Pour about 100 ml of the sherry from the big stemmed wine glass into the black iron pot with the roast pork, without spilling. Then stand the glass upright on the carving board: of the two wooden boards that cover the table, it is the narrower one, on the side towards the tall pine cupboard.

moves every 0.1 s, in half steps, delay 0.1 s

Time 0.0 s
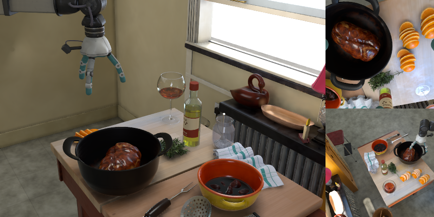C526 R451609529501600500518499598142t500418647i571541647m429541647e425547531

hold
R508500509500510496500
R518500524500526488500
R532498541502540480500
R543494554505552475500
R548492562509560473500
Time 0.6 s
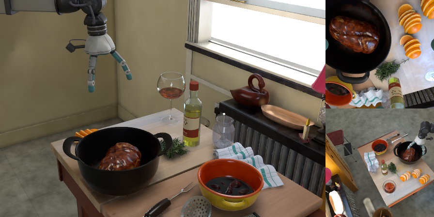C526 R457608536511599500539495592142t500418647i571541647m429541647e425547535

R548488566514562471500
R543484566518560471500
R540482567523558472500
R538480570527556472500
R537478572529556473500
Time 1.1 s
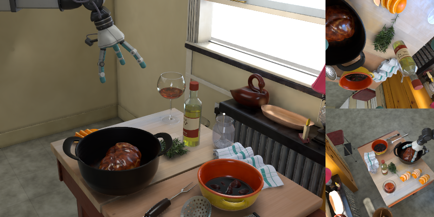C526 R470604554537593502578468554142t500418647i571541647m429541647e422547550

R535474573534554473500
R530470572539550476500
R525472562537542480500
R517478547529532485500
R509486528518520489500
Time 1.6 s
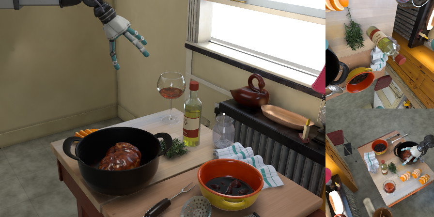C526 R479597572558581508581442502142t500418647i571541647m429541647e419547563

R505494512507508495500
hold
hold
R499500502501498498500
R499492518499494493500
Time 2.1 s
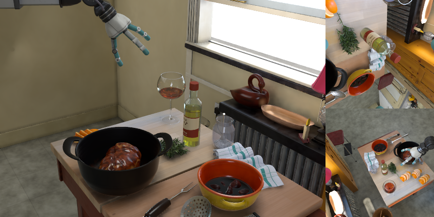C526 R480595575561579509579439494142t500418647i571541647m429541647e418547565

R500484537498490487500
R501476558496486482500
R502468570497482477500
R500464573499482474500
R495460573499482474500
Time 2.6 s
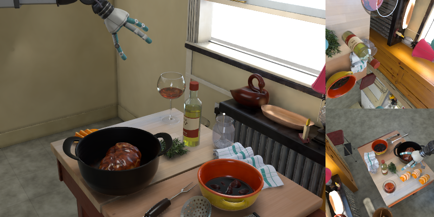C526 R481589589571568515569427505142t500418647i571541647m429541647e413547572

R493460574499482474500
R491460573499482474500
R490464559498486478500
R491474541500490484500
R495486520
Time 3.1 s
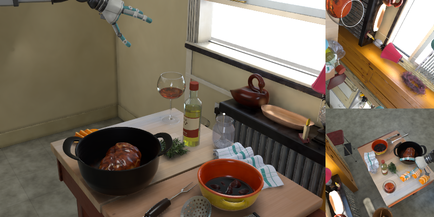C526 R479579607582552525550414515142t500418647i571541647m429541647e405547583

hold
R500498500500498500500
hold
hold
hold
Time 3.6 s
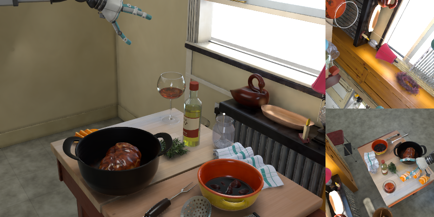C526 R479578609582550527547413516142t500418647i571541647m429541647e404547584

R501504498
R500512500e500512500
R500522500e499524502
R500532500e500532500
R500538500e500538500
R500546500e502542501
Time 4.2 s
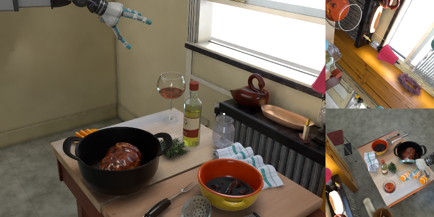C526 R479583609582550527548413516142t500418647i571541647m429541647e404551584

R500552500e503544502
R500556500e503544502
R500554500e503544502
R500550500e500544500
R500550500e500544500
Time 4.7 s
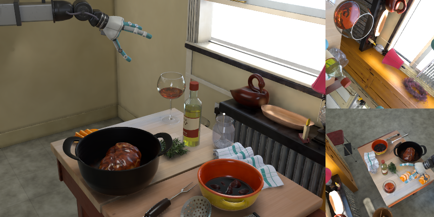C526 R479597609581552527549414516142t500418647i571541647m429541647e405564584

R500550500e500544500
R501548498e500544500
R501548498e500544500
R498548499e500544500
R500550500e499544502
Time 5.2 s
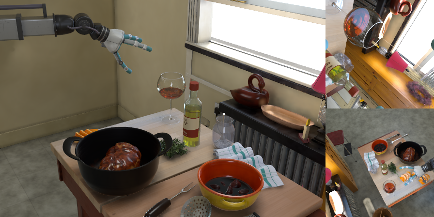C526 R479609609582551527549414516142t500418647i571541647m429541647e405576584

R500550500e502544501
R500548500e500544500
R500548500e500544500
R500550500e502544501
R500550500e500544500
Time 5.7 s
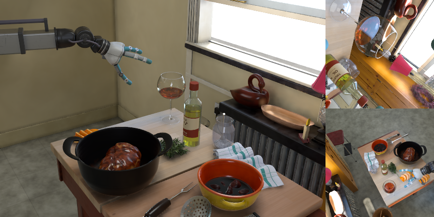C526 R479621609582551527549414516142t500418647i571541647m429541647e405589584

R500550500e500544500
R500550500e500544500
R500548500e500544500
R498548499e500544500
R498548499e500544500
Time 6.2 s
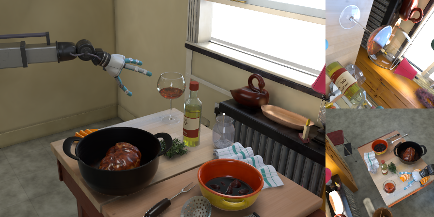C526 R479634609582551527549414516142t500418647i571541647m429541647e405601584

R500548500e500544500
R500544500e500544500
R500538500e497544501
R500528500e498532499
R500516500e500518500
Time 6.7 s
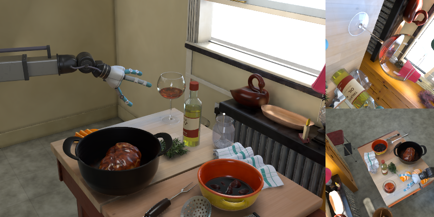C526 R478645609582550527548413516142t500418647i571541647m429541647e404613584

R501506498e500508500
hold
R500500500
hold
hold
R519496506501500498500
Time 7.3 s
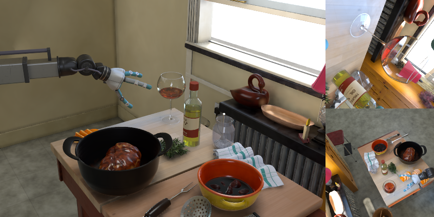C526 R479647609582550527548413516142t500418647i571541647m429541647e404616584

R539492513502500497500
R558490519501500494500
R569488521502502492500
R574488524
R573492525502500497500
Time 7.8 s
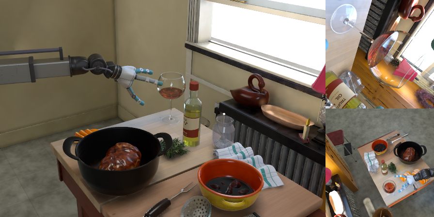C526 R492644613585546527544411514142t500418647i571541647m429541647e414616587

R574498524501500498500
R572504523499500502500
R558508519498500503500
R540508514498500503500
R519506506
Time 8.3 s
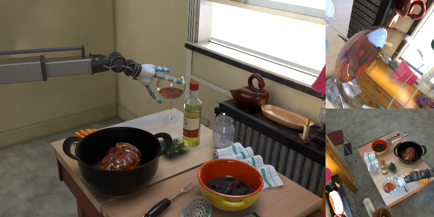C526 R510645619584547527545412514142t500418647i571541647m429541647e434616594

hold
hold
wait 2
Rt500503500i497498500m503498500
Rt500507500i494497500m506497500
Rt500510500i492495500m508495500
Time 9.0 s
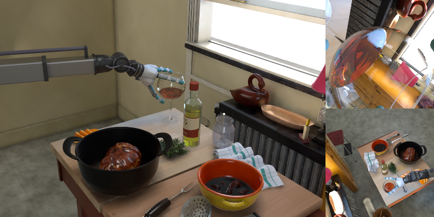C526 R512645619584547527545412515142t500420647i569540647m431540647e436616595

Rt500511500i491495500m509495500
Rt500509500i491495500m509495500
Rt500507500i491495500m509495500
Rt500505500i491495500m509495500
Rt500498501i496497501m504498501
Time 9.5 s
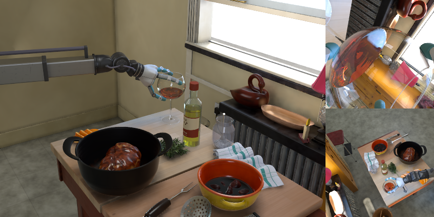C526 R512645619584547527545412515116t500433647i557533647m443533647e436616595

Rt500508502i484491501m516491501
Rt500518502i472484500m527484500
Rt500520501i469482498m531482498
hold
hold
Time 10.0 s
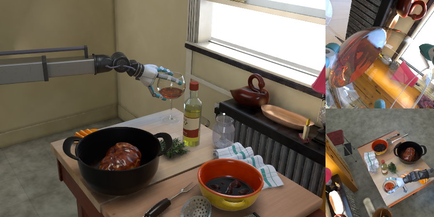C526 R512645619584547527545412515113t500435648i555532647m445532647e436616595

R500498500
R500490500e500488500
R500476500e500472500
R500460500e500462500
R498448499t500521501i470485498m530485498e497458498
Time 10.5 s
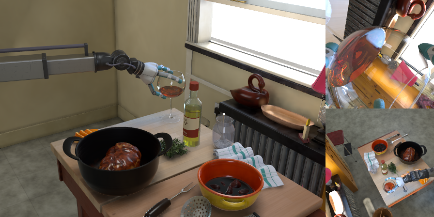C526 R512642619584548527545412515113t500433648i555530647m445530647e436614595

R498442499e495456497
R498444499e497456498
R498446499e498456499
R500450500500500504500e500456500
R500448500e500456500
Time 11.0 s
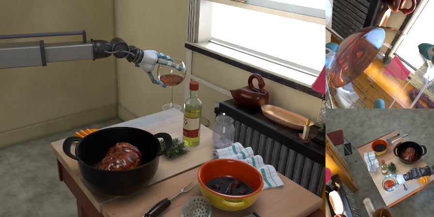C526 R512628619585546527544411514113t500433648i555531647m445531647e436601594

R500450500e500456500
R498450499e498456499
R498448499e498456499
R498450499e498456499
R500450500e500456500
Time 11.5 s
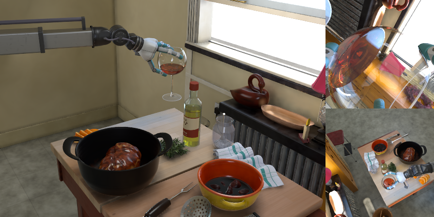C526 R512616619585546527544411514113t500433648i555531647m445531647e436589594

R500450500e500456500
R498454499e500456500
R498462499e502456501
R498474499e503472502
R500490500
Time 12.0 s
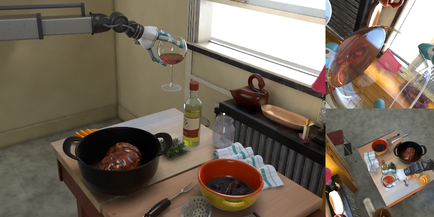C526 R512605619584548527546412514113t500433648i555531647m445531647e436576594

hold
hold
hold
R496498495
R482498478500502500500
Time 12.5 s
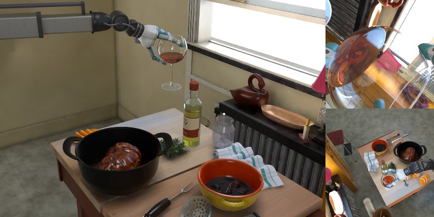C526 R512605619584548527546412514113t500433648i555531647m445531647e437575594

R464498459500504500500
R445498439500510500500
R434498426500518500500
R432498420500524500500
R432498420500530500500
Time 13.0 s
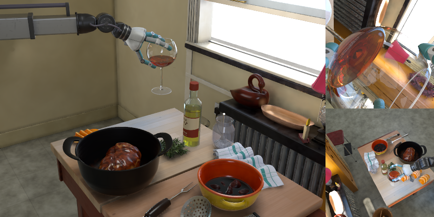C526 R499604605586548518547412510113t500433648i555531647m445531647e424575587

R436500422500534500500
R438498426500536500500
R442498428500538500500
R445498427500538500500
R446498428500538500500
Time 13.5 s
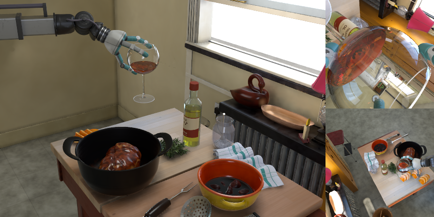C526 R482605583587548490547412494113t500433648i555531647m445531647e406575582

R446500428500538500500i469486498m530486498
R449510428506534506500
R452522427513532510500
R459534431517528514500
R465542436521522519500
